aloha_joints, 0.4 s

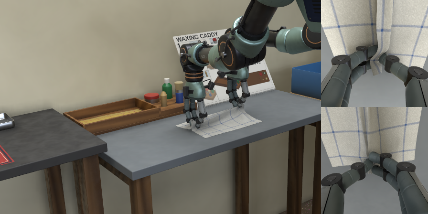R joints 40 -15 49 -11 -89 9, 609 -97 52, 1 0 -100, 100 1 1, 0, tips 0 -11 144, 12 -1 147, -12 2 145. L joints 40 -15 44 -11 -84 11, 601 92 21, 1 0 -100, -100 -1 -1, 0, tips 0 13 145, 12 0 146, -12 -2 146. Torso joints 786. Base. Camera -573 906 510, 83 -48 -29, -52 -86 -5
[0.691, -0.258, 0.769, -0.199, -1.469, 0.197, 0.00, 0.000, 0.013, 0.145, 0.012, 0.000, 0.146, -0.012, -0.002, 0.146, 0.703, -0.257, 0.850, -0.194, -1.559, 0.153, 0.00, 0.000, -0.011, 0.144, 0.012, -0.001, 0.147, -0.012, 0.002, 0.145, 0.786, 0.000, 0.000, 0.000]

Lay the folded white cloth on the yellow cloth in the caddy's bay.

[0.709, -0.254, 0.834, -0.192, -1.552, 0.173, 0.00, 0.000, 0.008, 0.143, 0.012, 0.003, 0.144, -0.012, 0.002, 0.144, 0.724, -0.260, 0.810, -0.202, -1.545, 0.178, 0.00, 0.000, -0.008, 0.143, 0.012, -0.006, 0.144, -0.012, 0.001, 0.144, 0.787, 0.000, 0.000, 0.000]
